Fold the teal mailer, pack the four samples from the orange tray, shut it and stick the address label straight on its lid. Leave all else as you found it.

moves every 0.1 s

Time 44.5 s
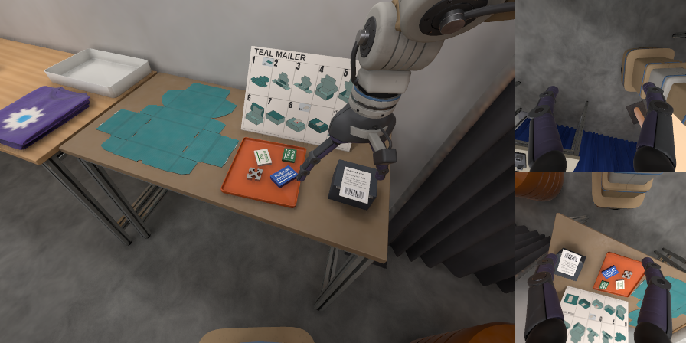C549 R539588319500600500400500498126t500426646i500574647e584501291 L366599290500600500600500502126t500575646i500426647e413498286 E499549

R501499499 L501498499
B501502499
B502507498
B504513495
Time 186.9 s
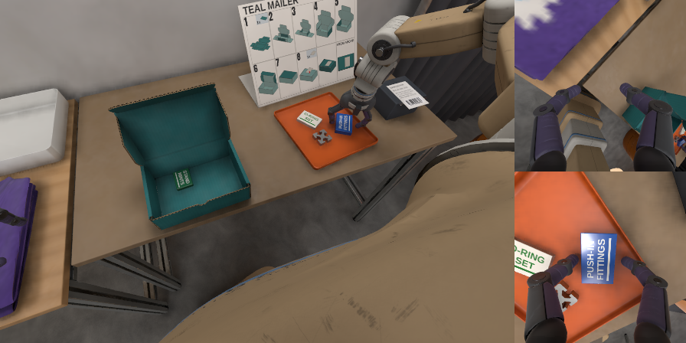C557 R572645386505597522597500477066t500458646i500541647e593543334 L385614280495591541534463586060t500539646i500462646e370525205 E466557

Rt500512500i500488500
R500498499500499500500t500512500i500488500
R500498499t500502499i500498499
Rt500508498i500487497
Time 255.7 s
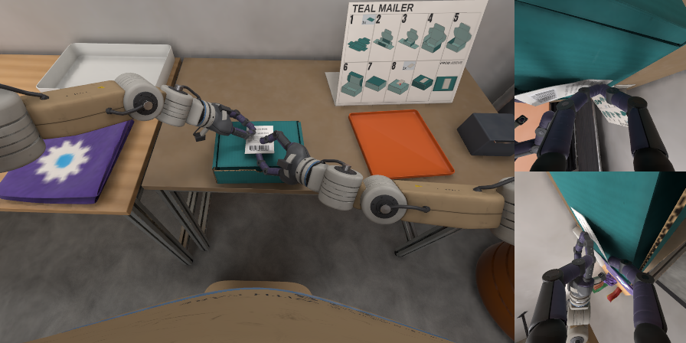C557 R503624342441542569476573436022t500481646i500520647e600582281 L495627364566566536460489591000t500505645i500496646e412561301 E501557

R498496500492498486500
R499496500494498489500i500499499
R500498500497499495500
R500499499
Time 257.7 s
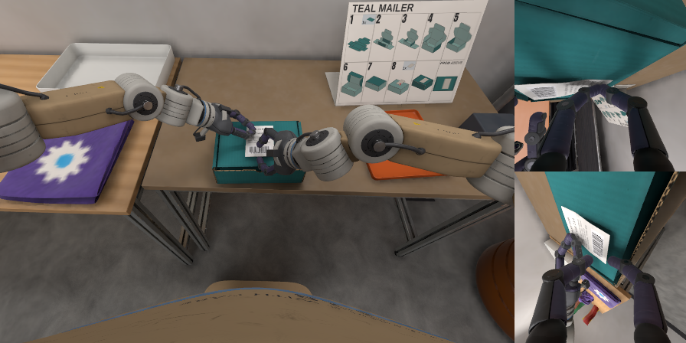C557 R502623338456571555500561421021t500481646i500519646e590571293 L495627364566566536460489591000t500505645i500496646e412561301 E501557

R500496488492500498500
R500495488489500499500
R500495489487500499500
R501496493491500499500
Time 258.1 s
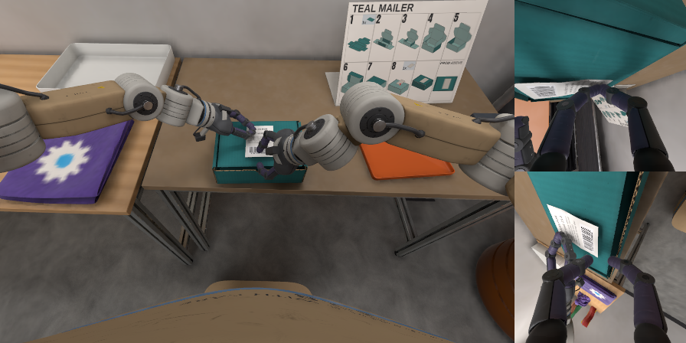C557 R502621334457579544500548413022t500481646i500519646e587568295 L495627364566566536461489591000t500505645i500495646e412561301 E501557

hold
hold
hold
R505495500496500500500 L498501498
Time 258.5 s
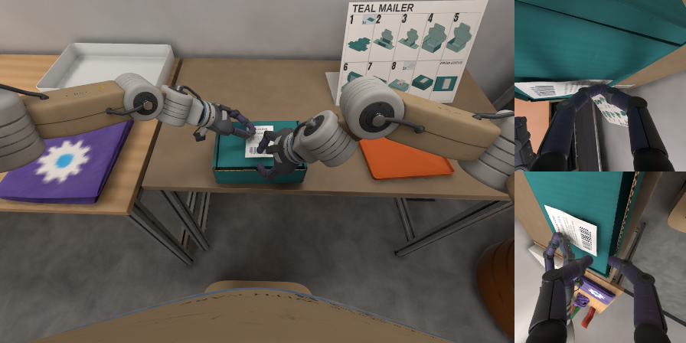C557 R503621333457580542501547412022t500481646i500519646e586567296 L495627364566566536461489591000t500505645i500495646e412561301 E501557

R510491501492500500500 L498497498
R515487502490500500500 L500492496i500537473e499491503
R517486501490500500500 L502487491e496491502
R520485501491500499500e510478504 L504487483
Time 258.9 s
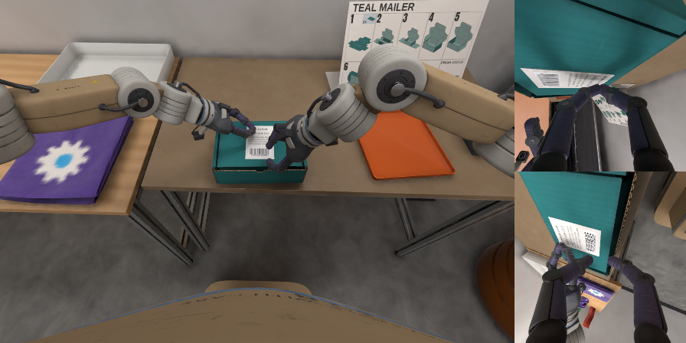C557 R509616334457585531500534406022t500481646i500519646e589561296 L496624361565567536460490591000t500505645i500495646e411558301 E501557

R523483503493500499500e514474503 L506491476
R525483504493500500500e517475501 L506496470
R526484505493500500500e516476500 L505499468
R525483505493500500500e514478499 L504501469
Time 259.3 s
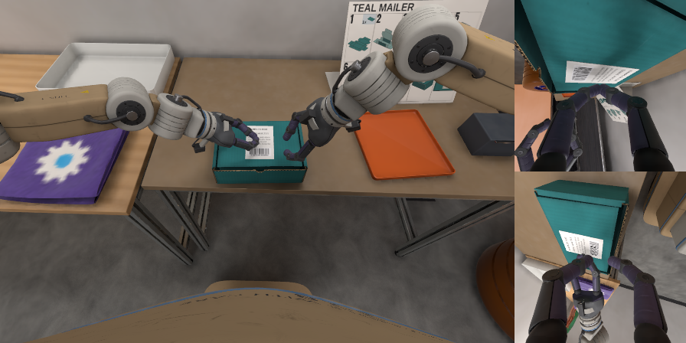C557 R519610336457588522500525403022t500481646i500519646e596551297 L498623350565567536460490591000t500505645i500495646e405559299 E501557

R524483504494500500500e511479499 L503503472
R521485503495500500500e510480498 L502505480
R519487503496500500500e508480499 L500507487
R512493502497500499500 L500509493
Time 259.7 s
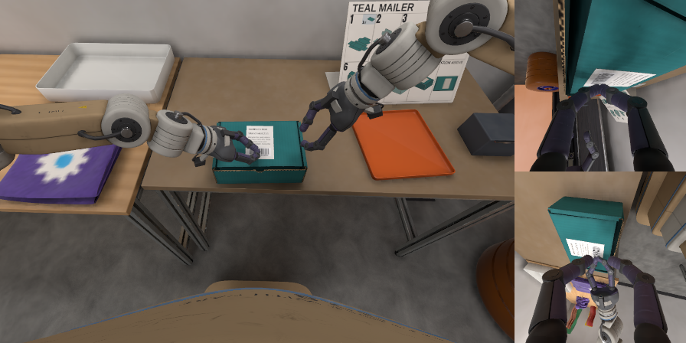C557 R527605337457589517500519402022t500481646i500519646e601543296 L498625343565567536460490591000t500505645i500495646e403561297 E501557

L500508496
L500505499
L500503500
L499502504
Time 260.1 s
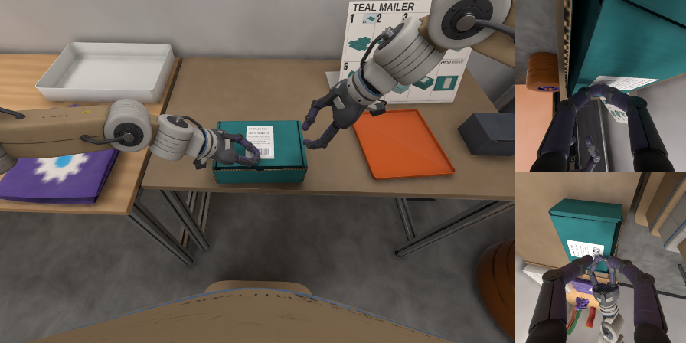C557 R528604338458589516500517402022t500481646i500519646e601541296 L499627342566567536460490591000t500505645i500495646e403563297 E501557

R500499499 L499502509
L499502514
L499502516
L499502516
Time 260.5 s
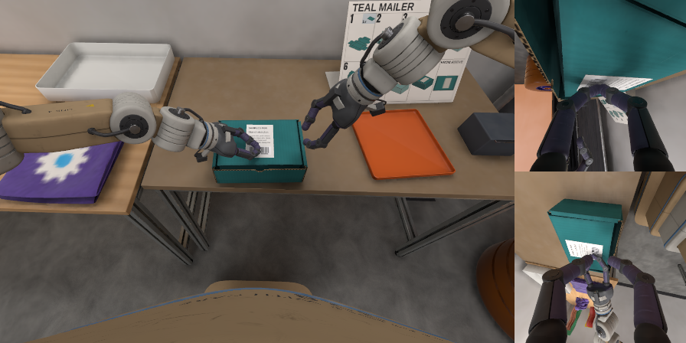C557 R528604338458589516500517402022t500481646i500519646e601541296 L499627347566566536461490591000t500505645i500495646e405562298 E501557

L499502516
L498502517
L499502516
L498502516
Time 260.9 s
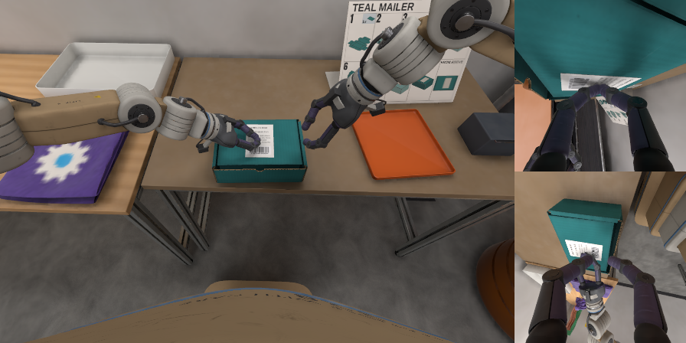C557 R528604338458589516500517402022t500481646i500519646e601541296 L499627354566566535461490591000t500505645i500495646e409562300 E501557

L498502516
L499502516
L499502516
L499502515
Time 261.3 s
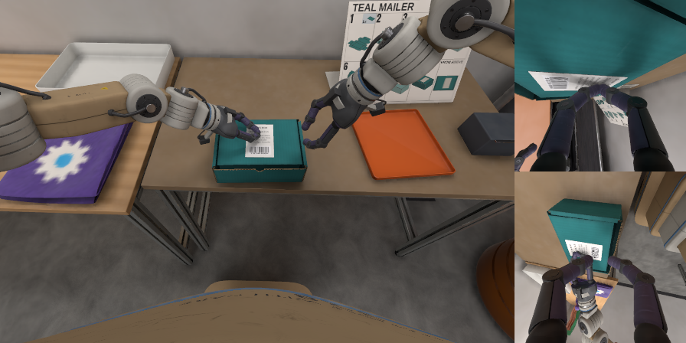C557 R528604338458589516500517402022t500481646i500519646e601541296 L499627362566566535461490592000t500505645i500495646e413561301 E501557

L498502513
L498502507
L498502503
hold
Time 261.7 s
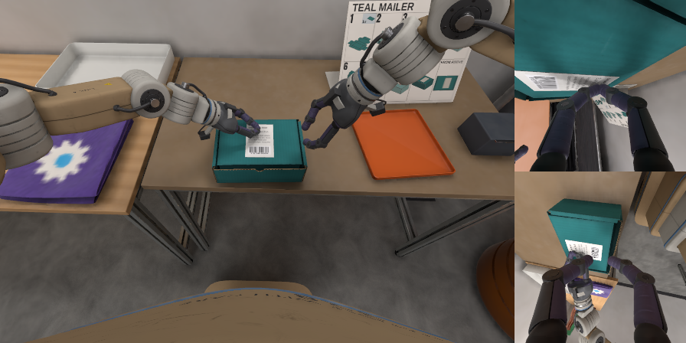C557 R528604338458589516500517402022t500481646i500519646e601541296 L498627365566566536461490591000t500505645i500495646e415560302 E501557

hold
L499496500
L498488500t500476485i500537474
L495479499t500482490i500529482
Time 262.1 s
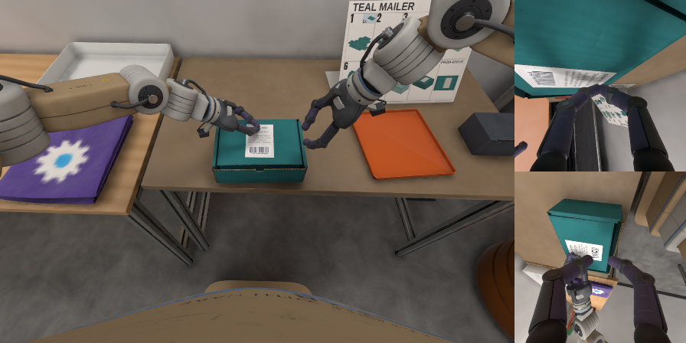C557 R528604338458589516500517402022t500481646i500519646e601541296 L498624365565567536460490591000t500505645i500495646e415559302 E501557

L489476498t500496497i500509494
L479478499t500509501i500492500
L470482499t500507501i500493500e479485497
L465484500t500514501i500486501
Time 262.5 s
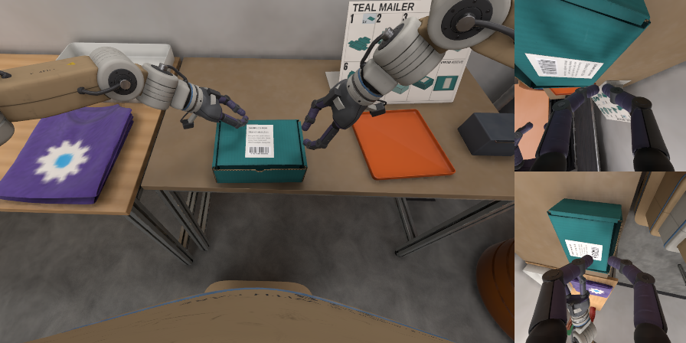C557 R528604338458589516500517402022t500481646i500519646e601541296 L490617365565567536460490591003t500511646i500491646e406554301 E501557

L464485500t500506500i500493501
L467486500t500512500i500487501
L470487500t500504500i500494500
L474489500t500510500i500490500
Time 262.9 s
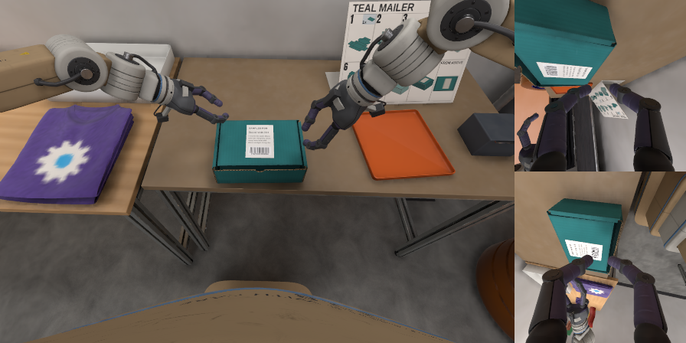C557 R528604338458589516500517402022t500481646i500519646e601541296 L475611365565567536460490591028t500523646i500478647e396550297 E501557

L480491500t500506500
L488494499
Li500497500
hold
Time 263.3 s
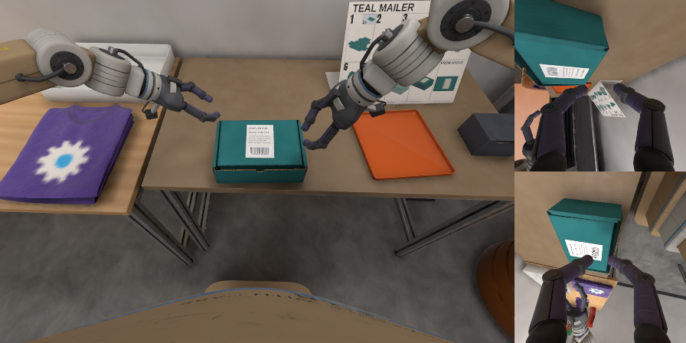C557 R528604338458589516500517402022t500481646i500519646e601541296 L471610365565567536460490591039t500528646i500472647e393548296 E501557

hold
hold
hold
hold
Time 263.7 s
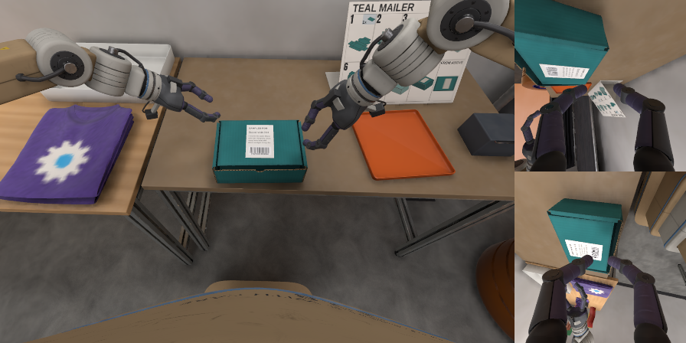C557 R528604338458589516500517402022t500481646i500519646e601541296 L471610365565567536460490591040t500528646i500472647e393548296 E501557

hold
hold
hold
hold
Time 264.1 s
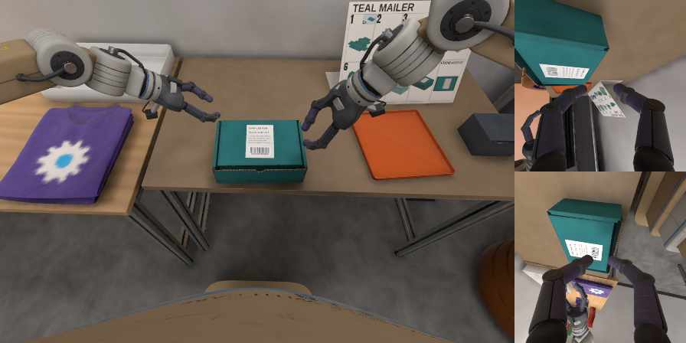C557 R528604338458589516500517402022t500481646i500519646e601541296 L471610365565567536460490591040t500528646i500472647e393548296 E501557

done
